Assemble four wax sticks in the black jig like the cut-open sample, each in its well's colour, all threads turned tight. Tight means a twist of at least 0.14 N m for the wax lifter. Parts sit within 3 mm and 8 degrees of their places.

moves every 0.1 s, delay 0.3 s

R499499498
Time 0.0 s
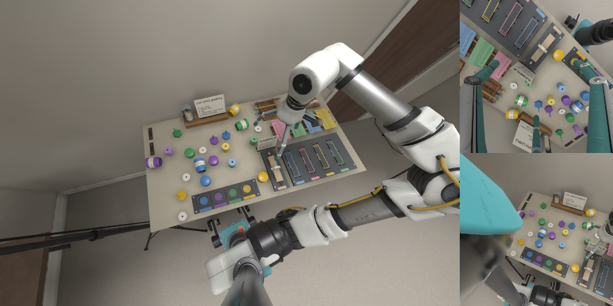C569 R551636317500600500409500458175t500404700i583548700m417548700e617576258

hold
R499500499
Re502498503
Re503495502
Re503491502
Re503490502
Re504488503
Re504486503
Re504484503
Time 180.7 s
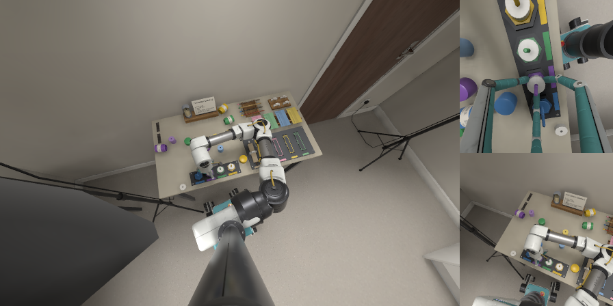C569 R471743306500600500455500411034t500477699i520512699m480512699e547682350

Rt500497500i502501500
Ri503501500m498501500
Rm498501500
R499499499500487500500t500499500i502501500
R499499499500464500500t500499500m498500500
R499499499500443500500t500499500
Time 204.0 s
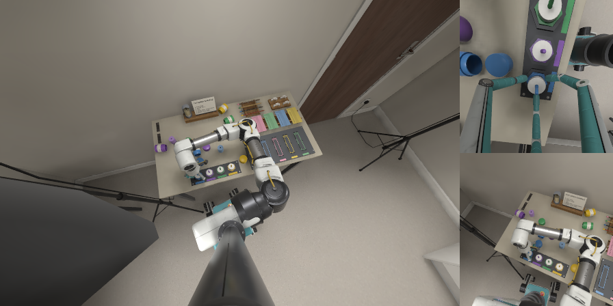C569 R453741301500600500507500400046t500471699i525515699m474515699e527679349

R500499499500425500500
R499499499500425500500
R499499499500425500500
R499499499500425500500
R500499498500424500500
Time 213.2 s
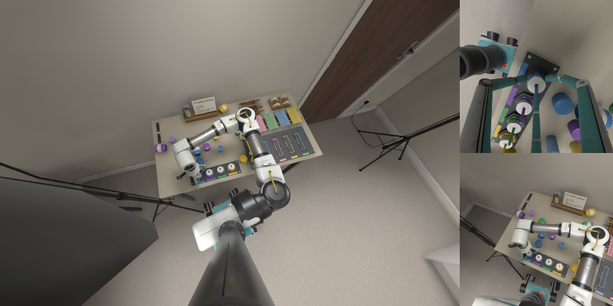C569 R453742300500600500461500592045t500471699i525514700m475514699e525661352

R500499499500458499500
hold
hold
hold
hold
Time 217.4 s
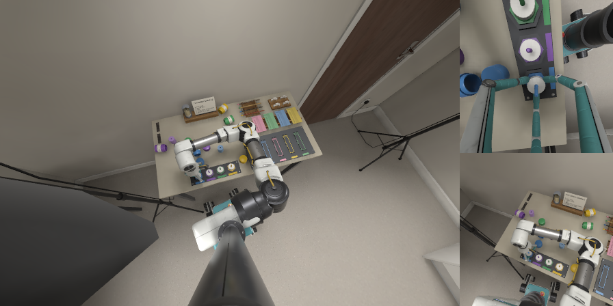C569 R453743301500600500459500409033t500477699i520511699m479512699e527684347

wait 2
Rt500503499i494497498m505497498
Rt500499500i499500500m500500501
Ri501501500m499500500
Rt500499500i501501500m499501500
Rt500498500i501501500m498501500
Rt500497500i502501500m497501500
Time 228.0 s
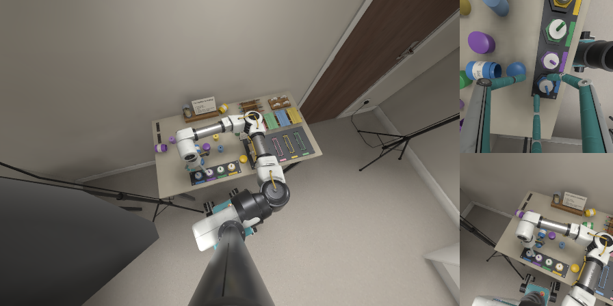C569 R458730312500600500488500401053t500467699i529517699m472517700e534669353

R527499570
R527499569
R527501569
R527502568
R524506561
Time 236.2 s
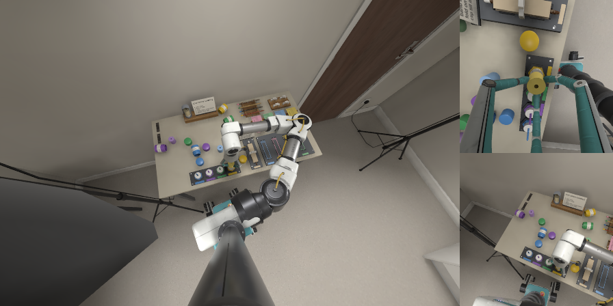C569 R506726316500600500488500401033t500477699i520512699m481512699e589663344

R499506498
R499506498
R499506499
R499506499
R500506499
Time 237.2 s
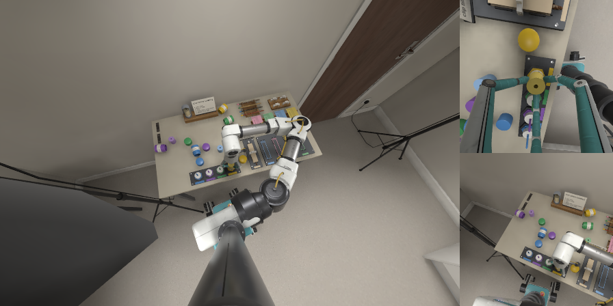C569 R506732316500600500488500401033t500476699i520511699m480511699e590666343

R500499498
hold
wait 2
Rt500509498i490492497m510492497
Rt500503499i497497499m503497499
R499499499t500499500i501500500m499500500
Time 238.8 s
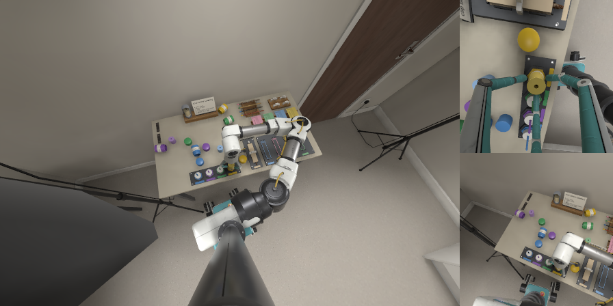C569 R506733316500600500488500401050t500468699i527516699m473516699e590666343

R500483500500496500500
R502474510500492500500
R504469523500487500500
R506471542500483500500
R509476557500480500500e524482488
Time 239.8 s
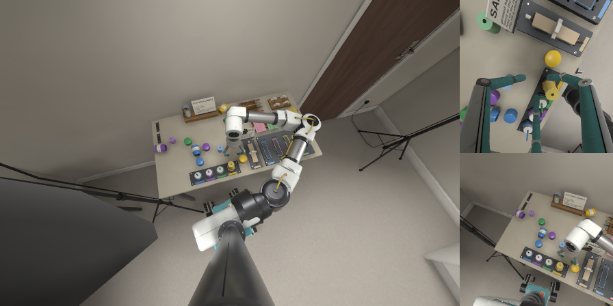C569 R510719339500600499520499402053t500467699i528516699m471516699e598658340

R513498574501476500500
R513509570501477500500
R511519563501478500500
R508530543502484500500
R504536523
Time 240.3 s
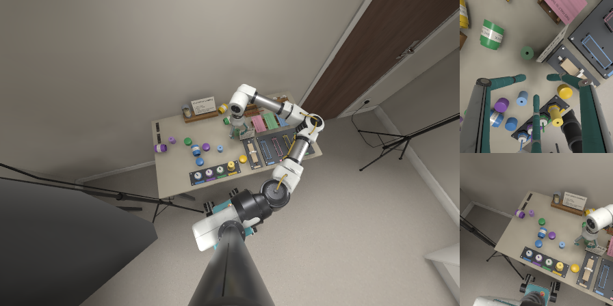C569 R515717366500600499548499412053t500467699i528516699m471516699e598656339

R502533507
R500526500
R499517499
R499511498
R499506498
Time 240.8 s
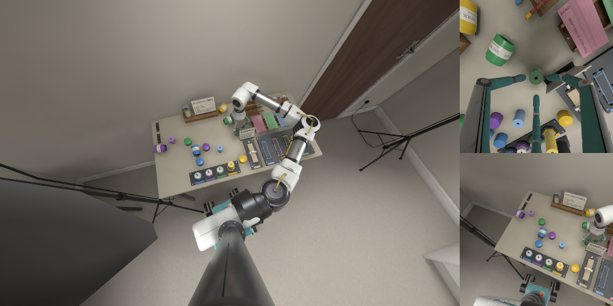C569 R517731381500600500562500422053t500467699i528517699m471516699e596661340

hold
hold
hold
hold
R500501499
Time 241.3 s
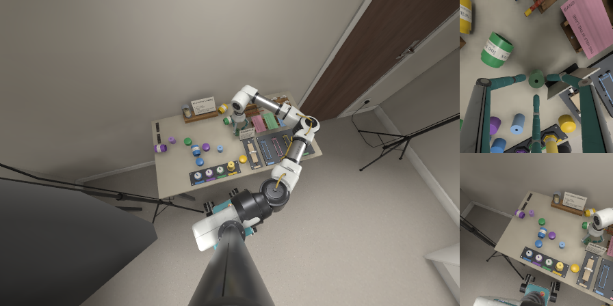C569 R517734380500600500562500422053t500467699i528517699m471516699e596662340

R500505500
R500511500
R500516499
R499515499
R499511499
R499507499
R500505498
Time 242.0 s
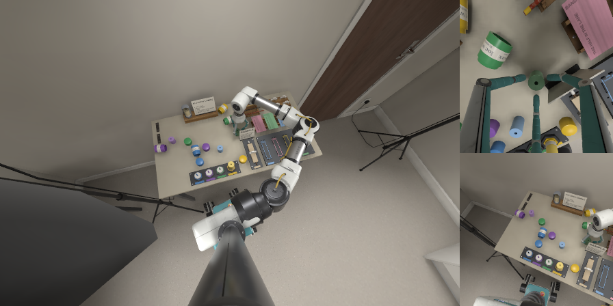C569 R517738381500600500562500422053t500467699i528517699m471516699e596663339

Re502498499
hold
hold
hold
hold
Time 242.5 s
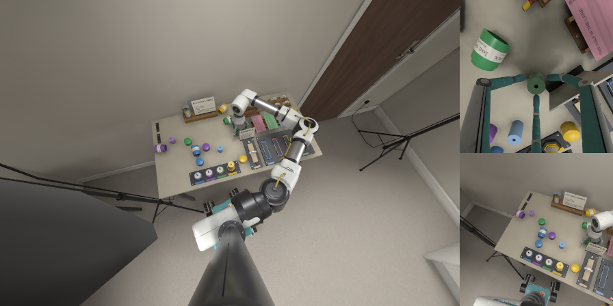C569 R517741381500600500562500422053t500467699i528517699m471516699e596664339

Rt500502500i498499500m502499500
Rt500504500i496498500m504498500
hold
Rt500504500i497498500m504498500
Rt500504500i497498500m504498500
Rt500504500i497498500m504497500
Rt500504500i497498500m504497500
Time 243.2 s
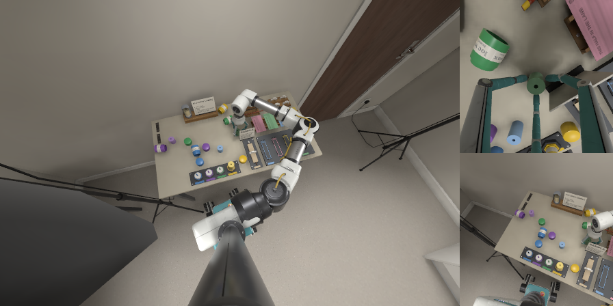C569 R517741381500600500562500422046t500470699i525515699m474515699e596663339

Rt500504500i497498500m504498500
Rt500499500i497498500m501500500
Rt500502499i497498499m504497498
Rt500507498i491495497m510494497
Rt500509498i490495497m511493497
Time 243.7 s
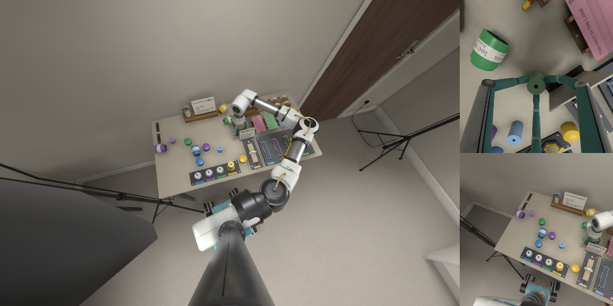C569 R517741381500600500562501421036t500476699i522513699m479512700e596663339

R499497499m511494497
R499490499
R499480499t500508498i490495497m511493496
R499465499
R499451498
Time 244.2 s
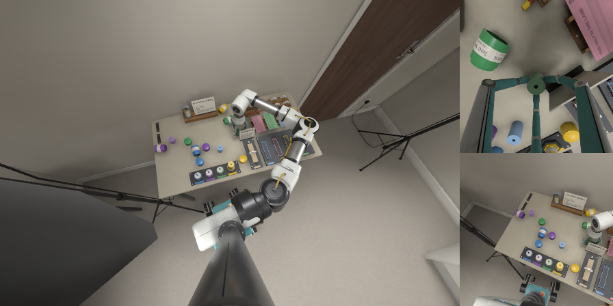C569 R517741381500600500562500421034t500476699i521512699m480512699e596663339

R499436498500503500500i489494497m512492496
R498428494500505500500t500510497i487493496m514491495
R490437475500507500500t500511497i486492496m515491495
R480453453499507500500
R473474435499508499500m515490495
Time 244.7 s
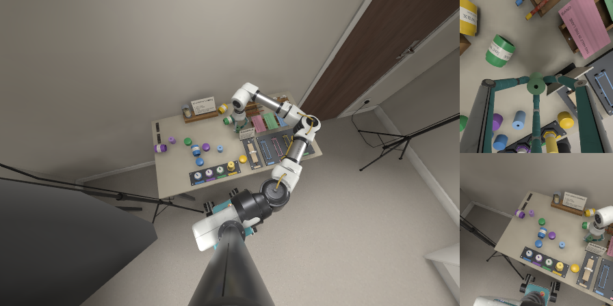C569 R517724381500600501561501421034t500476699i521512699m480511699e596657340

R469488427500508499500i486493496e493497505
R468497423500508500500e487499507
R468501422499508500500e482501510
R468504421499508500500
R468505422499508500500
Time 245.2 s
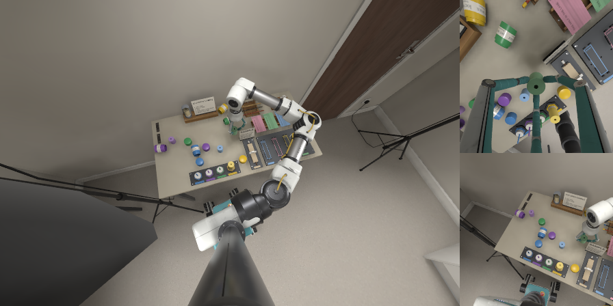C569 R510710364500600501553501415033t500477699i520511699m480511699e594655342

R468506422499508500500
R469508424499508500500
R473510433499507500500
R478512445499506500500
R484514461499505500500
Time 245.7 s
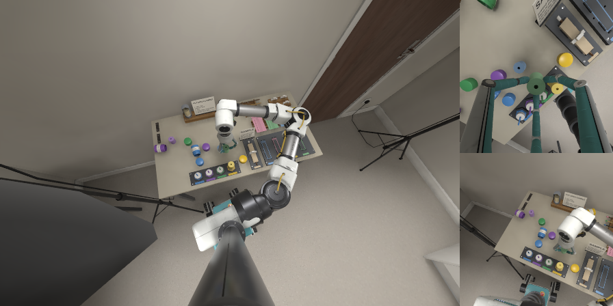C569 R497711332500600501543501410033t500477699i520512699m480511699e582655348

R490514474
R495512486
R498509493
R499505497
hold
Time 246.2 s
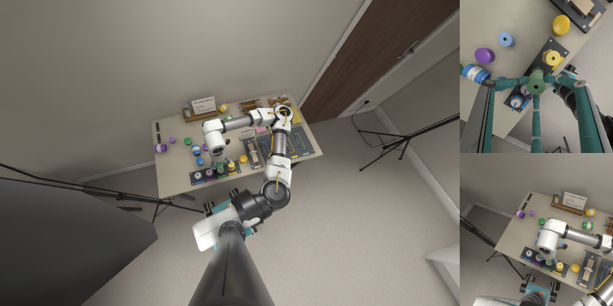C569 R489717311500600500536500407033t500477699i520512699m480511699e565659353

R499501499
hold
hold
hold
hold
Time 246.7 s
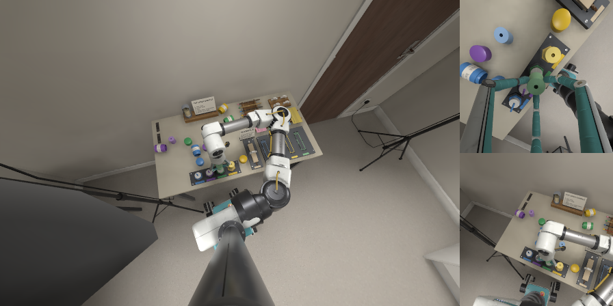C569 R489719310500600500535500406033t500477699i520512699m480511699e564660353

R500500499499501500500
R500501499
R500503499
R500504499499500500500
R500505499
R500506499
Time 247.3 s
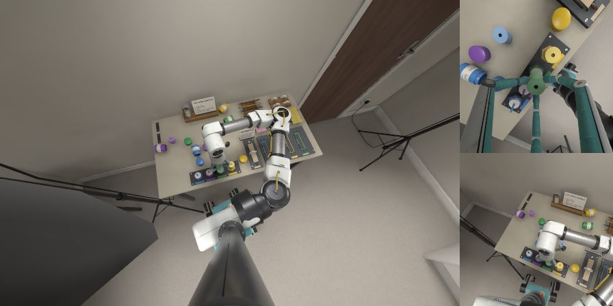C569 R489719310500600499535499406033t500477699i520512699m480511699e565661353

R500506499
R499506498
R499506498
R499506498
R499506499
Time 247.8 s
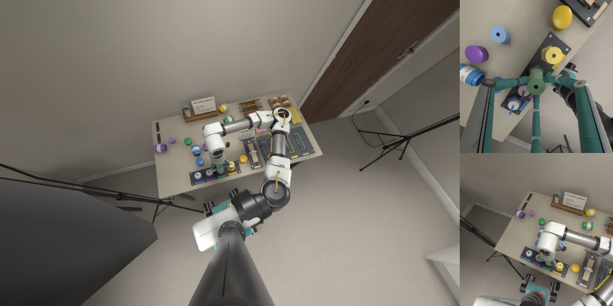C569 R489722310500600498535498406033t500477699i520512699m480511699e566662352

R499506499
R500506499
R500506498
R500506498
R499506498
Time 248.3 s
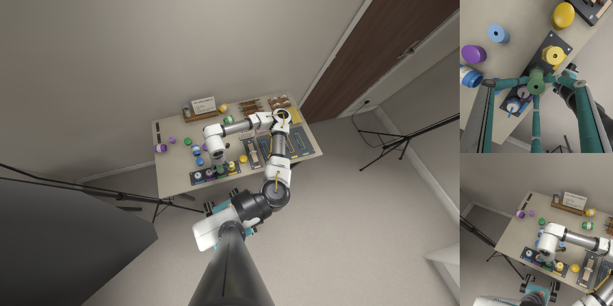C569 R489725310500600498535498406033t500477699i520512699m480511699e566664352

R499506499
R499505499
R500505499
R500506498
R500506498
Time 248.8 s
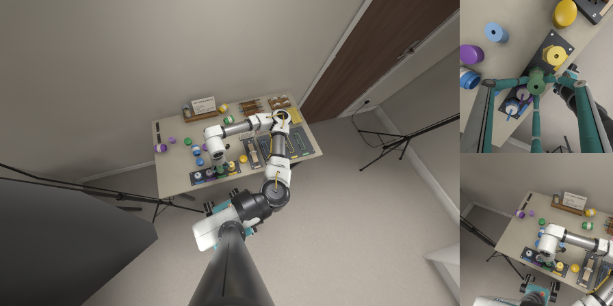C569 R489728310500600498535498406033t500477699i520512699m480511699e567665352

R499506499
R499506499
R499505499
R500504498
Ri485493495
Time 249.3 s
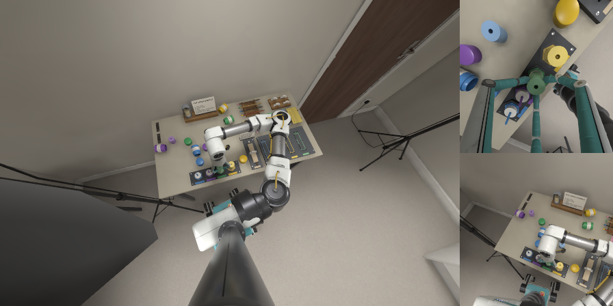C569 R489731310500600498535498406033t500477699i520512699m480511699e567667351

hold
R499499499
hold
hold
Rt500505499i493496498m508495498
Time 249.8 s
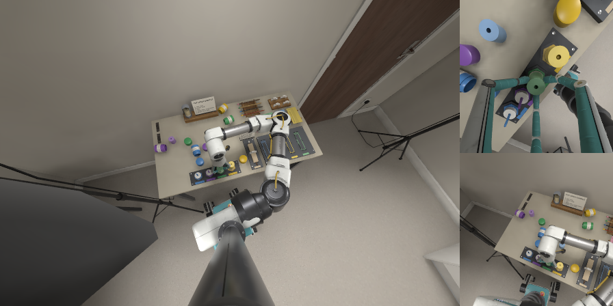C569 R489732310500600498535498406033t500477699i520512699m480511699e567668351

Rt500499500i500499500m501500500
Ri501500500m499500500
Rt500498500i501501500m499501500
Rt500498500i501501500m498501500
Rt500497500i502502500m498501500
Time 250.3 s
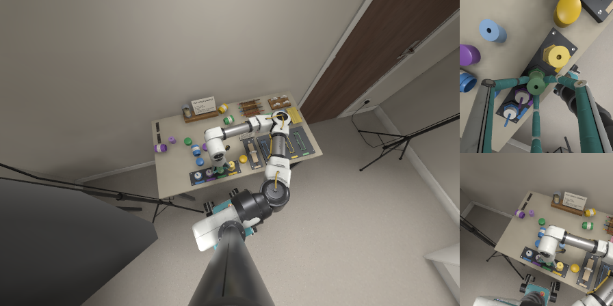C569 R489732311500600498535498406036t500475699i521512699m478512700e567668351

Rt500494500i506503500m494504500
Rt500494500i506503500
Rm496503500
Rt500498501
R500495498e503494499
R500487498500501500500
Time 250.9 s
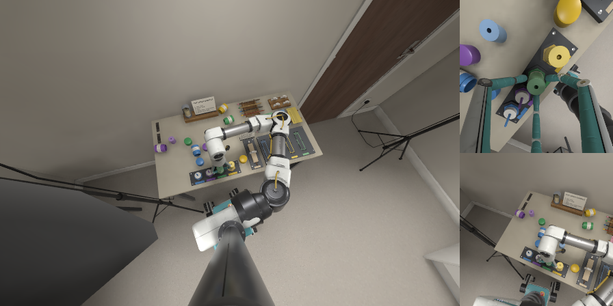C569 R489732311500600498535498406051t500468699i527516699m472516700e567668351

R494480502501504500500
R483475508501506499500
R468476518501509499500
R452480527500511499500
R442488534500513500500
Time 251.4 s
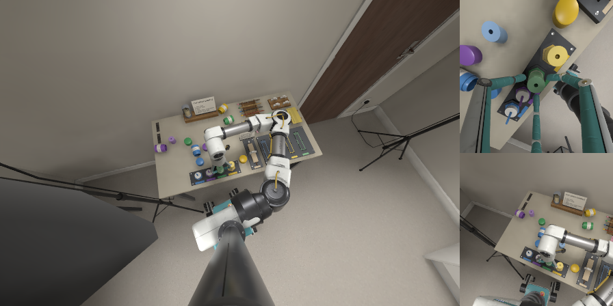C569 R488729311500600499533499405053t500467700i528516699m472517700e565665352

R437494537500513500500
R435499538501513500500
R435501539501513501500
R435502539502514501500
R435503539502514501500
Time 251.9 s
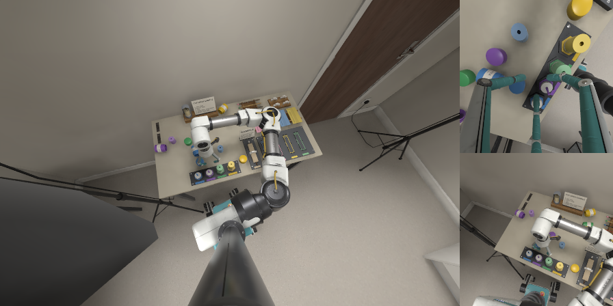C569 R468723323501600498517498401053t500467700i528516699m472517700e547663354

R435503539502514501500
R434504539501514501500
R434504538501514501500
R435505538501514501500
R435506538502513501500
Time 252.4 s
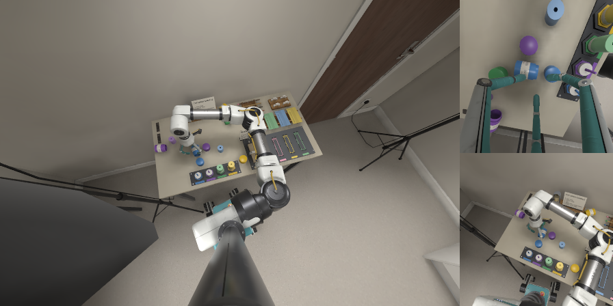C569 R444724338501600499500499400053t500467700i528516699m472517700e531662353

R435508539502513501500
R440510535502512501500
R449512530502511501500
R462512522502509501500
R474512515502506501500
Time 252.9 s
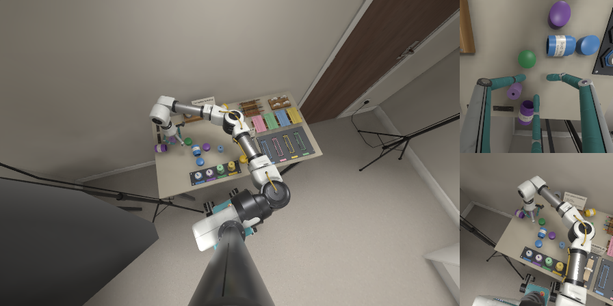C569 R418727354501600499481499402053t500467700i528516699m471517700e506660346

R485511509502504501500
R493509504
R498507501
hold
hold
